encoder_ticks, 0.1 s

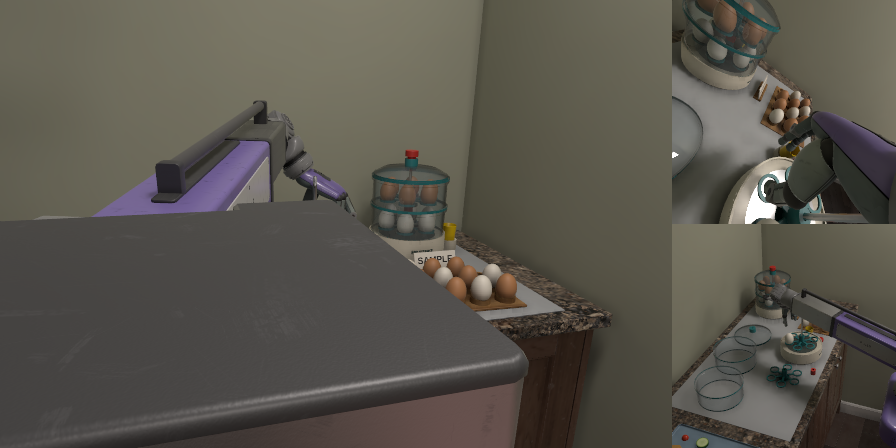R joints 19 95 181 -37 -91 82, 658 -329 140, -1 0 -100, -24 -97 0, 53, tips 15 14 122, 24 82 123, 6 81 123, -8 31 79, -18 32 70. Torso joints 698. Base. Camera -322 -40 440, 92 -29 -27, -29 -96 3
2268,3128,181,1630,1013,2983,53,15,14,122,24,82,123,6,81,123,-8,31,79,-18,32,70,698,0,0,2048

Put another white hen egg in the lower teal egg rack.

2333,3127,173,1646,1108,2863,53,15,13,122,24,83,123,6,81,123,-8,31,78,-18,33,70,698,0,0,2048
